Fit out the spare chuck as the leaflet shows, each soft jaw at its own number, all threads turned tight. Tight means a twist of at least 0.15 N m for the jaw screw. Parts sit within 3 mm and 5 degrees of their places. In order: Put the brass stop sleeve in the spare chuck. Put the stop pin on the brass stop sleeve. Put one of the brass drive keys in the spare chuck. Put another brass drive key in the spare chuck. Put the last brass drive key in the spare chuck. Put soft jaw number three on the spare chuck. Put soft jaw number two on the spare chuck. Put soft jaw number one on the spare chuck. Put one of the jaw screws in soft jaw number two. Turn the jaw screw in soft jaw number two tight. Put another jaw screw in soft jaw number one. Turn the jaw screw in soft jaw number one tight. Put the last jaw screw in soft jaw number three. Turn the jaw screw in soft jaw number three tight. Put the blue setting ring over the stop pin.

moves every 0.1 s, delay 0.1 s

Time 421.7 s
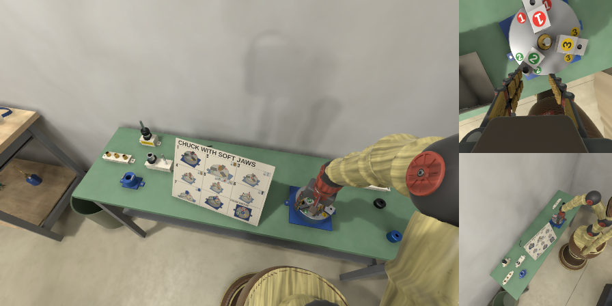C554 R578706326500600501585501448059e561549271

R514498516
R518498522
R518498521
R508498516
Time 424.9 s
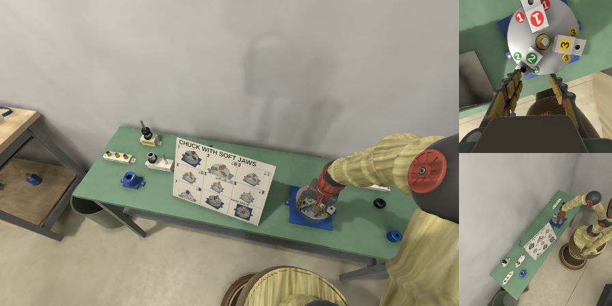C554 R580706329500600500586500449059e563550274

R518499521
R508498515
R497498504
R484498484
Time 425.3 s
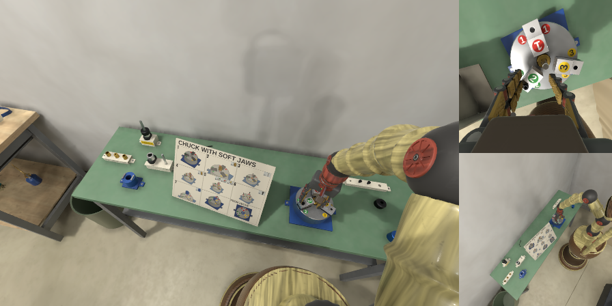C554 R582706335499600500585500448057e563551276

R479498469
R489498471
R503498485
R513500505
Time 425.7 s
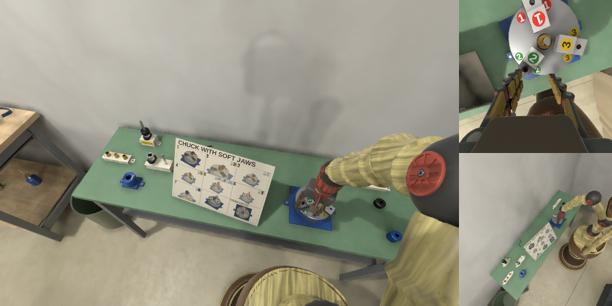C554 R578706326500600501585500448058e561549272

R516500518
R519500523
R518499521
R507500516
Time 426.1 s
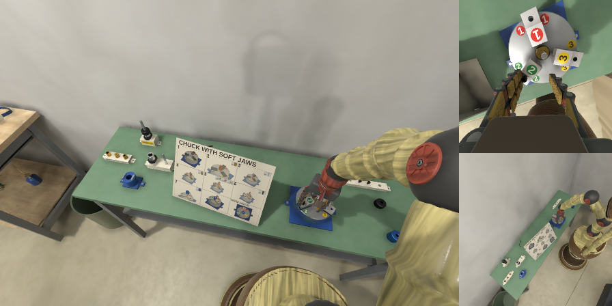C554 R583706333499600500586501448060e564551276

R497500506
R484499484
R479498468
R488498470
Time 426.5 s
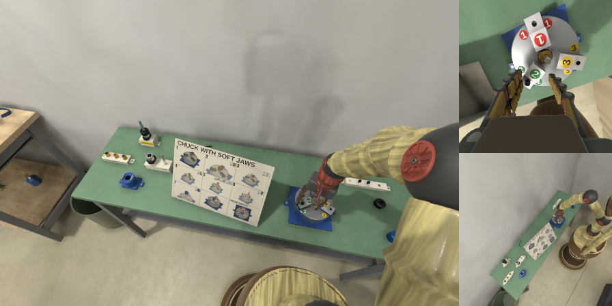C554 R577706329500600500585500448057e560550272

R503498485
R513499506
R516499519
R520499526
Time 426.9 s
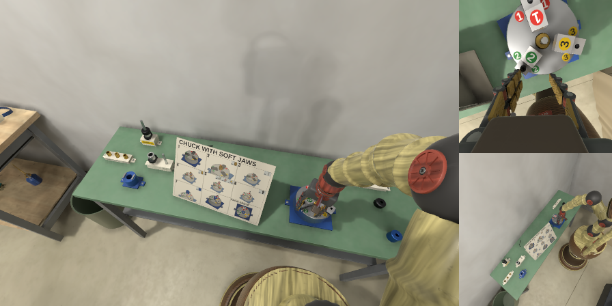C554 R580706329499600500586500449059e563550274

R519499522
R508499516
R496499505
R484499485
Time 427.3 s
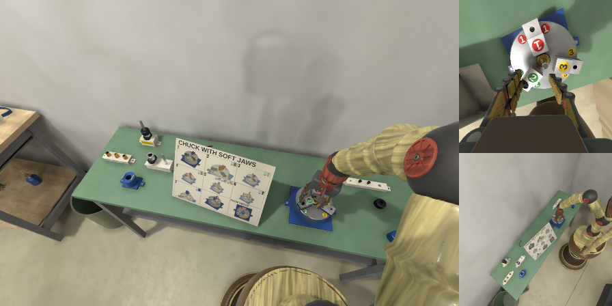C554 R582706335499600499585501448057e563552277

R479498468
R489498470
R503498485
R513499506
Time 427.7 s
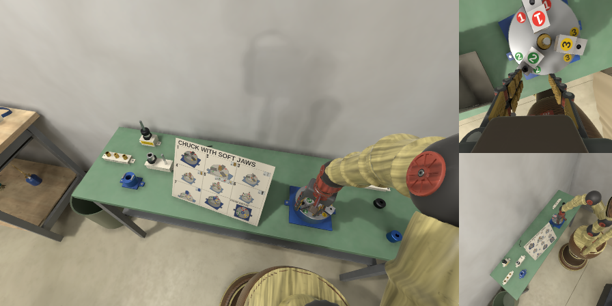C554 R578706327500600501585500448059e561549272

R516500518
R519499522
R518499522
R508499516
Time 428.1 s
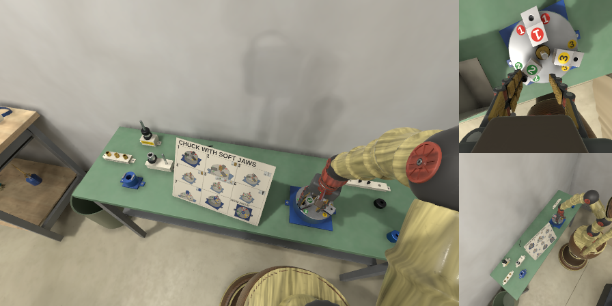C554 R582706331497600497586501449060e565551277

R501498514
R492498498
R481501472
R488498469
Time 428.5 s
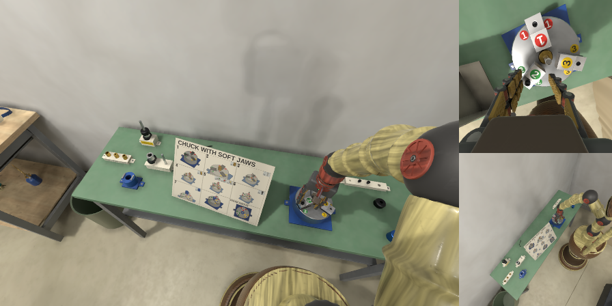C554 R578706329500600500585500448057e560550272

R501497481
R515498508500501500500
R516499523499503500500
R502499523500509500500
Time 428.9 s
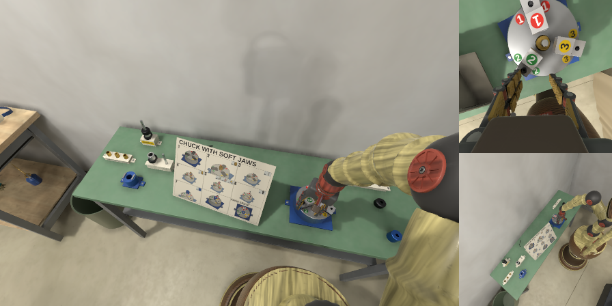C554 R581706331499600500585501447058e564550275

R483500510500513499500
R479499501
hold
R499498498501501500500
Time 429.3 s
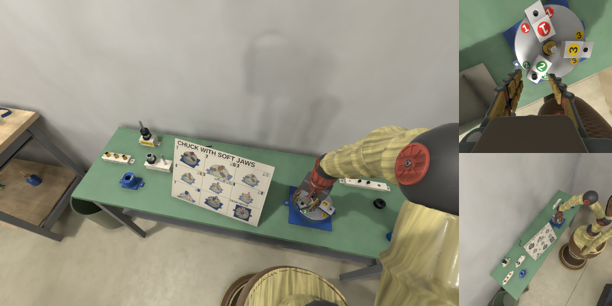C554 R575706332500600500579499438057e560550275

R502499499
R502499500500500500460
R501499500500500500460
R500498499500500500460
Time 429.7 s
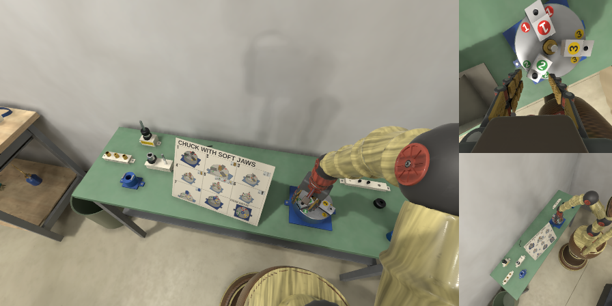C554 R575706333500600500578500438057e559550275

hold
hold
hold
R501499499500500500460
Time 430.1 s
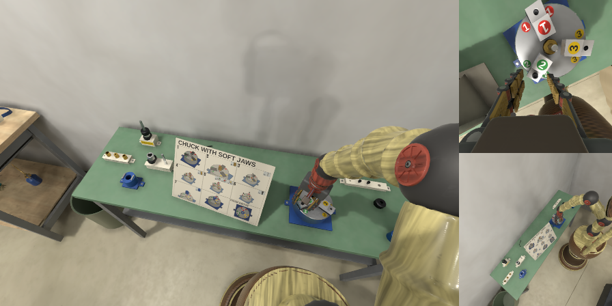C554 R575706333500600500578500438043e560550275

R501499499500500500460
R501499499500500500466
hold
hold
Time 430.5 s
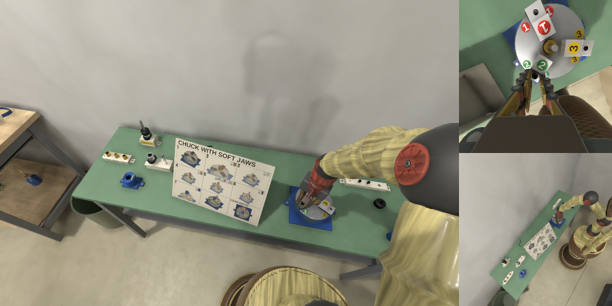C554 R575706333500600500578499438011e560550275

hold
hold
R501498499500504501500
R501499499500510501500
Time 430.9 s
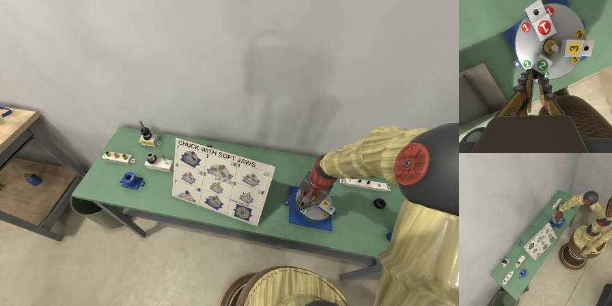C554 R575706333500600500577500437011e560550275

R501499499500514500500
R501499499501516499500
R501499499500516500500
R501499499500517501500
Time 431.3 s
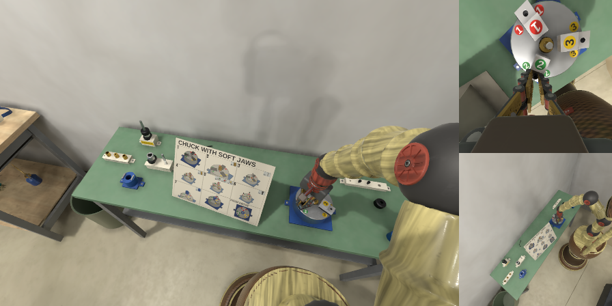C554 R575706333500600500563500423011e560550275

R501499499500495500500
hold
hold
R501499499
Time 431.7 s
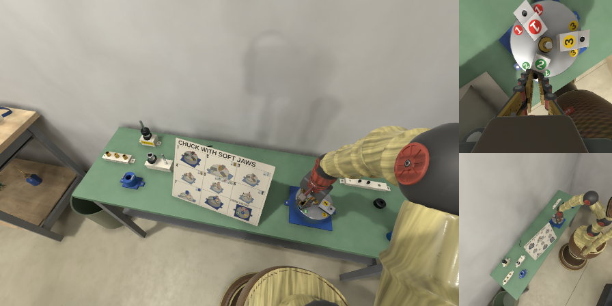C554 R575706333500600500566500425011e560550275

hold
R501499499500500500515
hold
hold
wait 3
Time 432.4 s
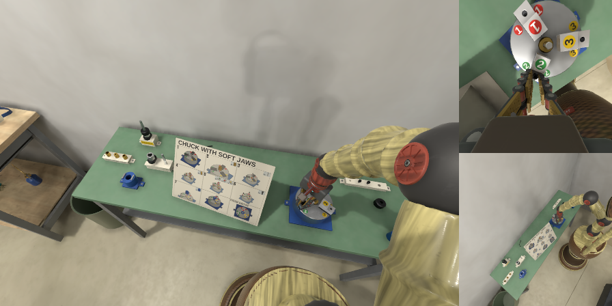C554 R575706333500600500566500425018e560550275

hold
hold
R501494498
R502485499500501500500
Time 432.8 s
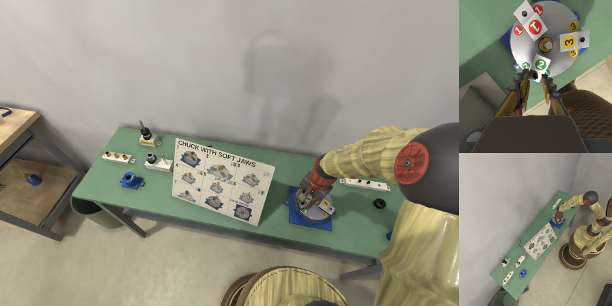C554 R575706333500600500566500425026e560550275

R508477502500503500500
R521473508500506500500
R536475515500509500500
R550480522500512500500
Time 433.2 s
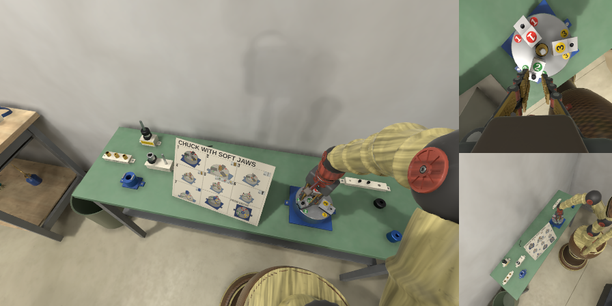C554 R582697337500600500561500421026e561547272

R557488525500515500500
R560493526500517500500
R559496526500518499500
R559497525500520499500
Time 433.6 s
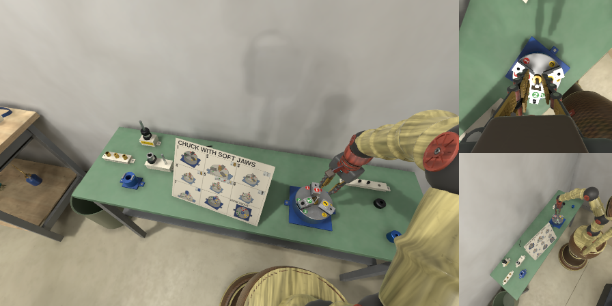C554 R604694347499600500542500409026e571551279

R559498525500521499500
R559499525500521499500
R559501526501520499500
R558504526501519499500
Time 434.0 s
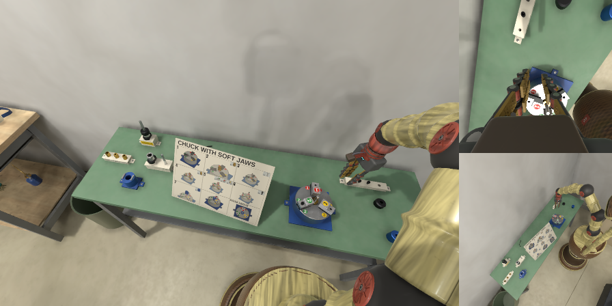C554 R628694357499600500514500401026e583559288

R557510526501519499500
R554520524500518498500
R546531521500516498500
R533540515501513499500
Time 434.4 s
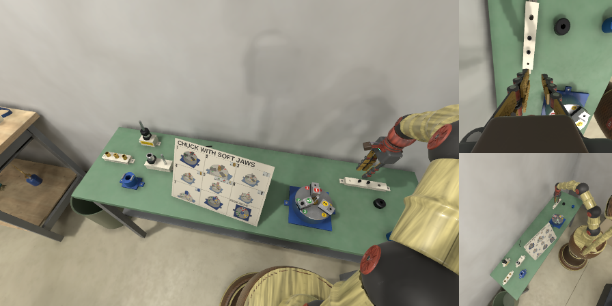C554 R649701367499600499490499401026e597572298

R519541509501509499500
R507534503501506498500
R500521501501503498500
R497509500
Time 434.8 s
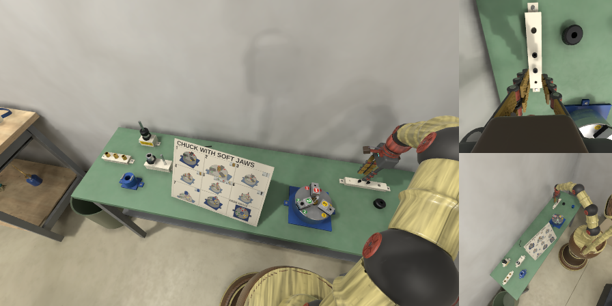C554 R654715369500600500480499402026e602582302

hold
R499499499
hold
hold
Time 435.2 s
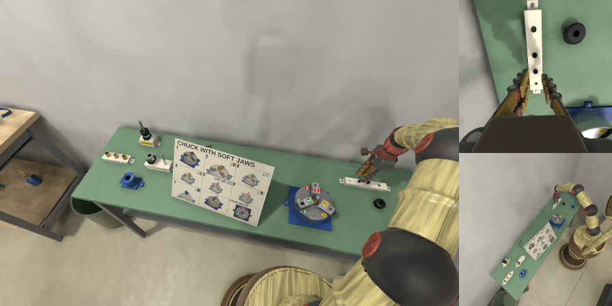C554 R654716369500600500480500402026e602583303

hold
R498497499
R497497499
hold
hold
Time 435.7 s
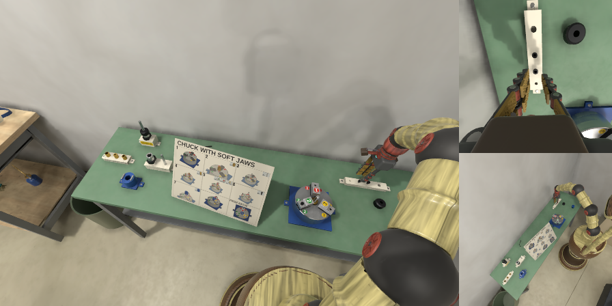C554 R654716369500600500480500402026e602582303

hold
R498507500
R497515500
R497519499
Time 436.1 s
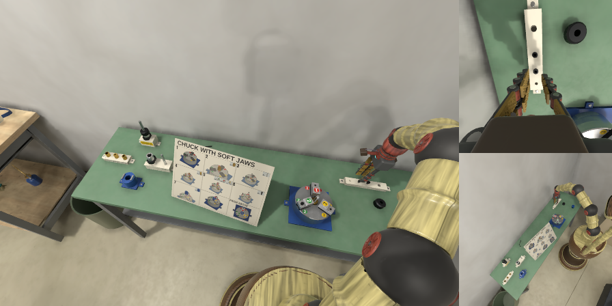C554 R654719369500600500480500402026e603584304

R499515500
R499508499
hold
hold
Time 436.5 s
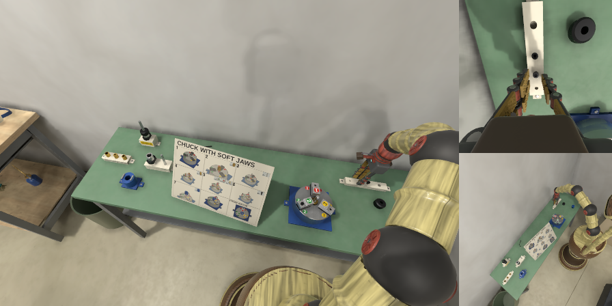C554 R653724369500600500480500402026e603587304

hold
hold
R499498500500500500474
hold
R499498499
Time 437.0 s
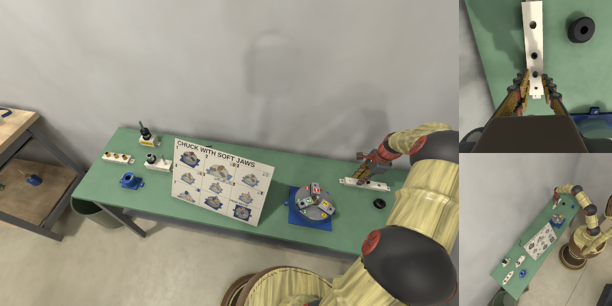C554 R654724369500600500480500402026e603587305

hold
hold
hold
hold
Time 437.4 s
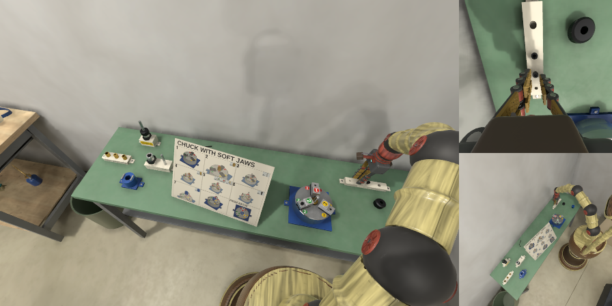C554 R654724369500600500480500402011e603587305

hold
R499495499
R499490499
R499486499
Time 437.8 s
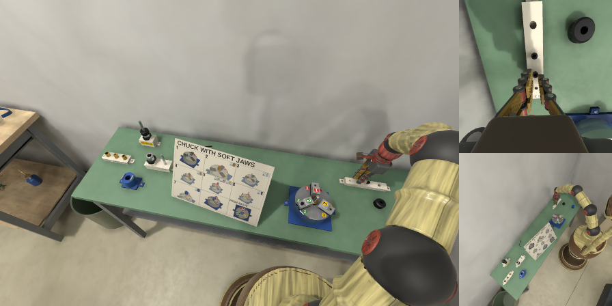C554 R654723369500600500480500402011e603586304

R498484499500501500500
R497478499500503500500
R495469499500506500500
R487459497500511500500
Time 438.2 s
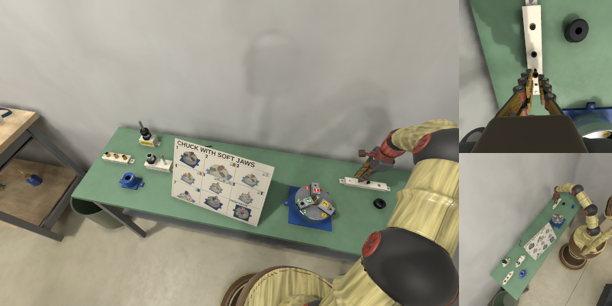C554 R653717369500600500478500403011e601581302

R474452494500517500500
R460454491500522500500
R447464489499525501500
R439478487499528502500
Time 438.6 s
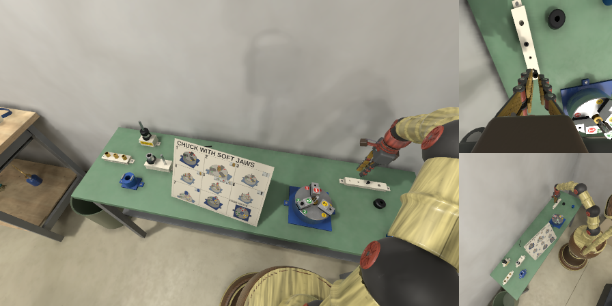C554 R642699367501600501454501411011e590567295

R435488487499529501500
R434495486499529501500
R433499486499528501500
R436501486500525502500
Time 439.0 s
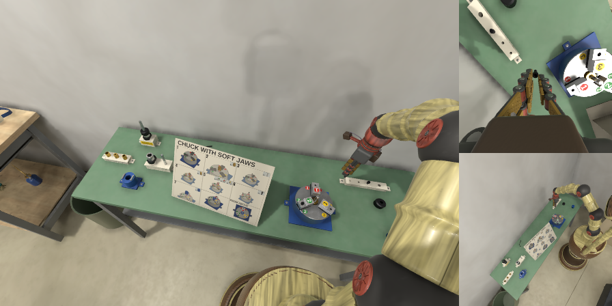C554 R618695362501600500424501435011e577558289

R440503487500521501500
R451506489500516501500
R466509492500510501500
R482509495
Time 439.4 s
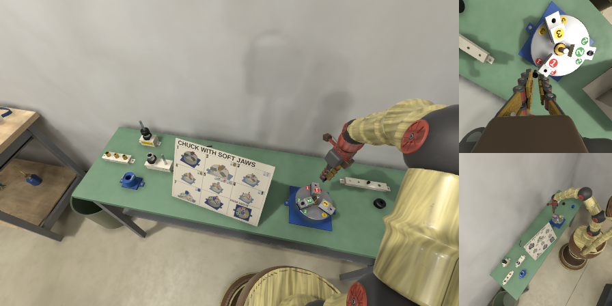C554 R596697358501600500409501458011e569555287

R494505498500502501500
hold
hold
hold
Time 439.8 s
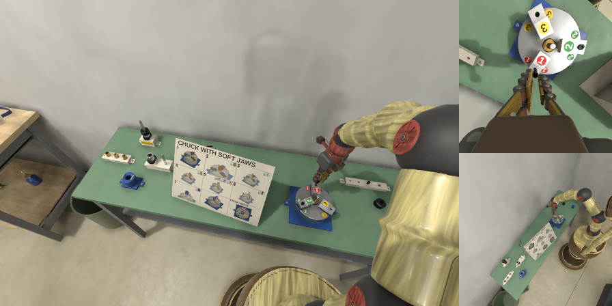C554 R593699357500600500408500461011e568555287

hold
hold
R501499499
hold
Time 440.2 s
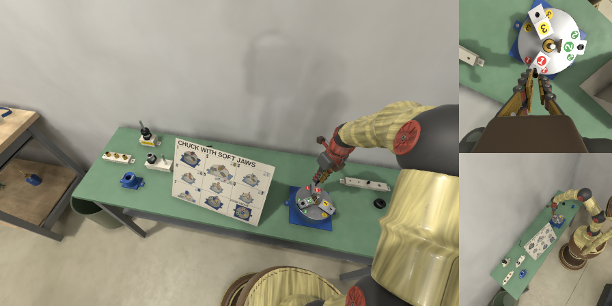C554 R593699357500600500408500461011e568555287

R501499498
hold
hold
hold
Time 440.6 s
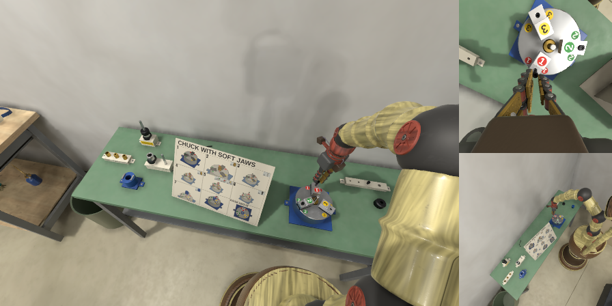C554 R593699357500600500408500461011e568555287

hold
R501501499
R501503499
R501503498
R500502498
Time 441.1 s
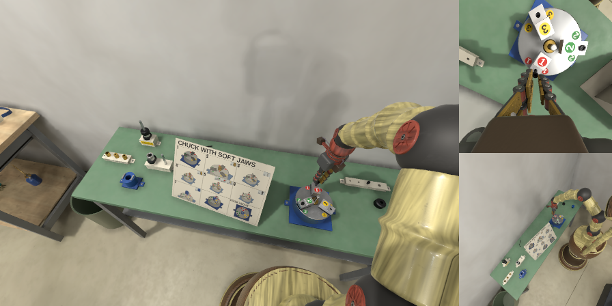C554 R594701357500600500408500461011e568556288

R500501498
R500501498
R500502499
R500503499
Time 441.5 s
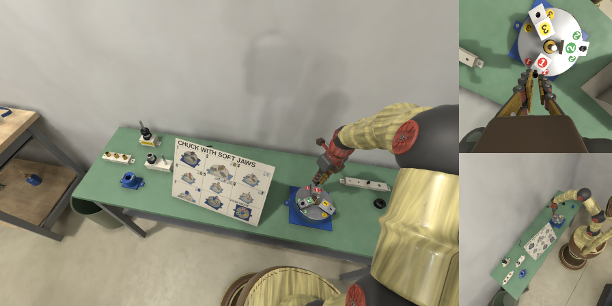C554 R594702357500600500408500461011e569556288

R500504500
R500504500
R500504499
R500504499
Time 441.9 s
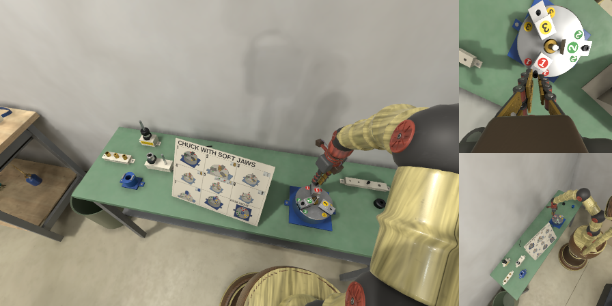C554 R594704357500600500408500461011e569557289

R500504499
R500504499
hold
hold
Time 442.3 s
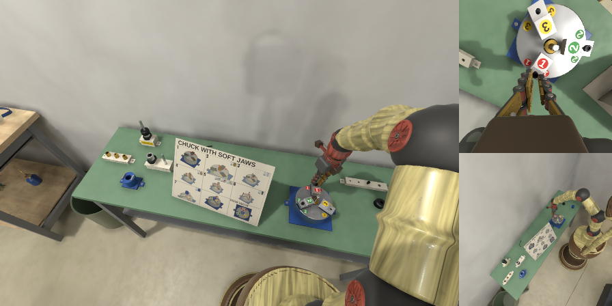C554 R594705357500600500408500461011e569558291

R501499499
hold
hold
hold
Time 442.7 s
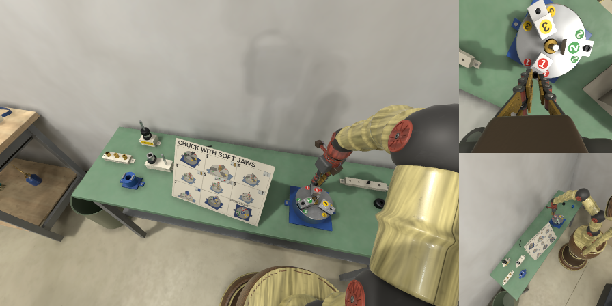C554 R594705357500600500408500461011e569558290

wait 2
R501499499500500500540
R501499499500500500540
R501499499500500500540
R501499499501500500540
R500499499501500500540
R500498498500500500539
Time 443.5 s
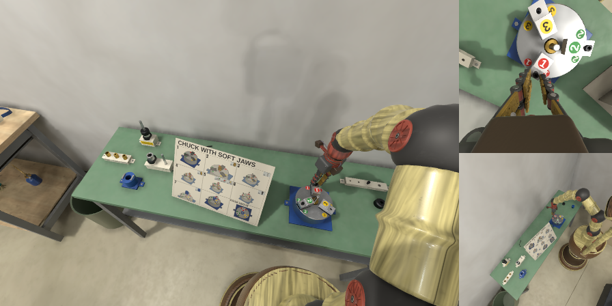C554 R594705357500600500408500461026e569558290

hold
R500498499
hold
hold
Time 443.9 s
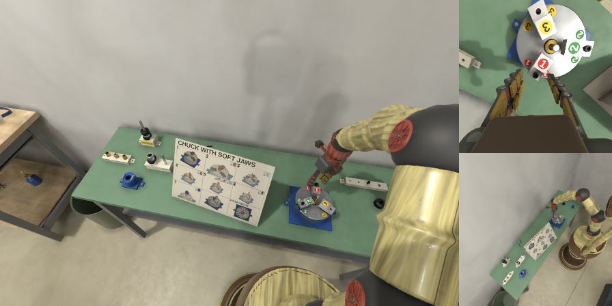C554 R594705357500600500408500461057e569558290

R496499500500498500500
R487502501500493500500
R480503501500491500500
R480502498
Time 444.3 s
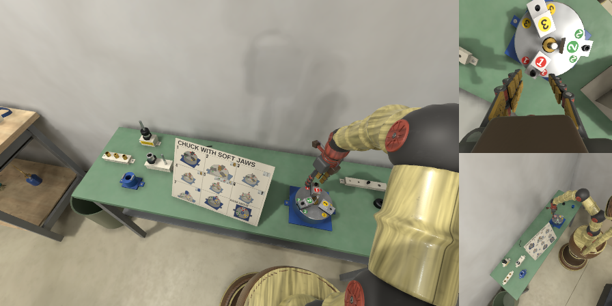C554 R589706358500600500411500454057e567558291

R488499492501498500500
R500498484
R509498477
R512499471
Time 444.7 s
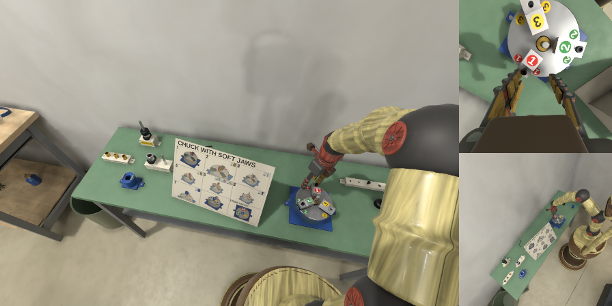C554 R588706353501600501412501452058e566556287

R511499475
R512499485
R506498503
R494498525
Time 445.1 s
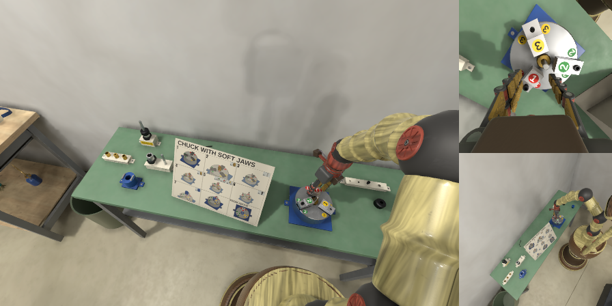C554 R592706349500600501412500452057e568556286

R483499533
R481500519499500500500
R488499499
R500497483
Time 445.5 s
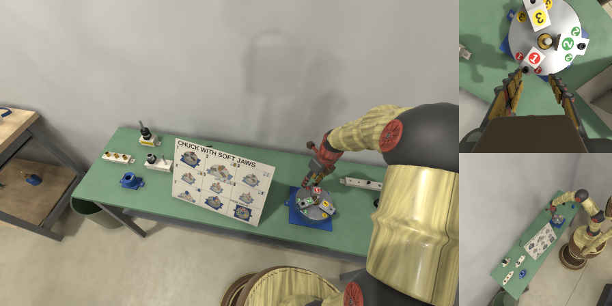C554 R587707357500600500412500452058e566558289

R510497475
R513498470
R512498474
R511498486
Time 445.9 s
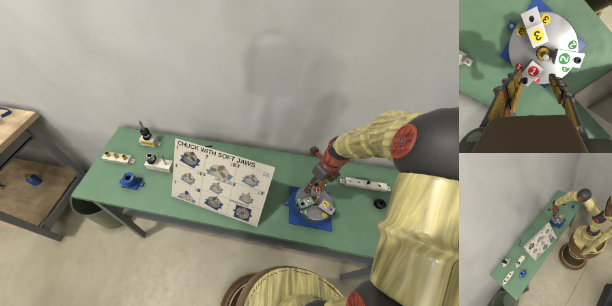C554 R590706349500600501412500452059e567556285

R506499503
R494499525
R483499533
R481499520
